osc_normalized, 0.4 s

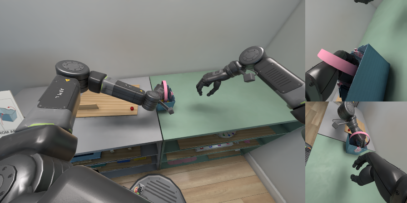R 570 -72 141, 0 0 -100, -2 100 0, 22, tips 15 28 125, 24 65 125, 6 65 125, -10 40 66, -21 39 60. L 561 156 54, 47 20 -86, -87 28 -42, 14, tips 14 -31 124, 24 -61 125, 6 -61 125, -10 -43 56, -22 -42 51. Base. Head 22 44. Camera 95 31 509, 63 27 -73, 37 -93 -2

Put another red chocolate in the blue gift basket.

[0.002, -0.003, -0.002, 0.000, 0.000, 0.000, 0.54, 0.000, 0.000, 0.000, 0.000, 0.000, 0.000, 0.000, 0.000, 0.000, 0.000, 0.000, 0.000, 0.000, 0.000, 0.000, -0.019, 0.010, -0.026, 0.068, 0.088, -0.007, 0.65, -0.010, 0.071, 0.018, 0.008, -0.053, 0.013, 0.001, -0.030, 0.010, 0.000, 0.000, 0.000, 0.000, 0.000, 0.000, 0.000, 0.000, 0.000, 0.000, 0.000]
